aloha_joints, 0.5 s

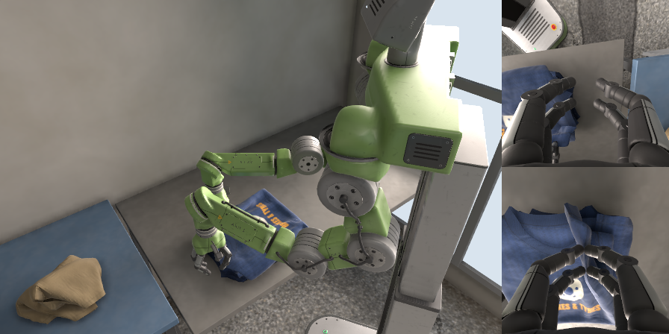R joints -20 7 58 26 144 111 -161, 548 -24 133, 1 0 -100, 82 -57 0, 0, tips 18 -9 145, 18 6 144, -18 9 145, -18 -8 145. L joints -1 -23 65 68 54 -141 -76, 457 192 177, 1 0 -100, 67 74 1, 28, tips 18 22 146, 18 -22 146, -18 -22 147, -18 21 147. Torso joints 829. Base. Camera 15 808 1106, 34 -72 -60, -92 -38 -6
[-0.018, -0.402, 1.138, 1.181, 0.948, -2.457, -1.332, 0.22, 0.018, 0.022, 0.146, 0.018, -0.022, 0.146, -0.018, -0.022, 0.147, -0.018, 0.021, 0.147, -0.356, 0.126, 1.020, 0.456, 2.509, 1.944, -2.814, 0.00, 0.018, -0.009, 0.145, 0.018, 0.006, 0.144, -0.018, 0.009, 0.145, -0.018, -0.008, 0.145, 0.829, 0.000, 0.000, 0.000]

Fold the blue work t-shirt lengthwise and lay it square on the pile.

[-0.018, -0.403, 1.139, 1.181, 0.949, -2.457, -1.332, 0.22, 0.018, 0.022, 0.146, 0.018, -0.021, 0.147, -0.018, -0.022, 0.147, -0.018, 0.022, 0.147, -0.314, 0.284, 0.854, 0.392, 2.561, 1.837, -2.832, 0.00, 0.019, 0.002, 0.140, 0.018, -0.008, 0.138, -0.018, -0.008, 0.137, -0.018, 0.008, 0.138, 0.829, 0.000, 0.000, 0.000]
